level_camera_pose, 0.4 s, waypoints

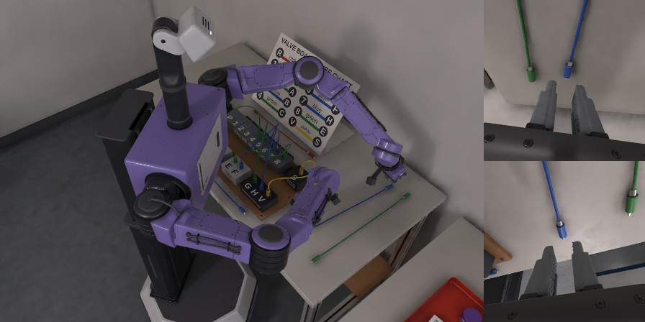R 146 1162 718, -34 92 -19, 49 0 -87, 23. L 496 1161 914, 35 92 19, -49 0 87, 23. Base. Camera 2045, -1 76 65, 100 2 0
R536791429466592481549500413023 L624790478535592519451500587023 B500500500

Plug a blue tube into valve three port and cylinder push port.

R537802430466592480550500413023 L623802479535592518454500589023
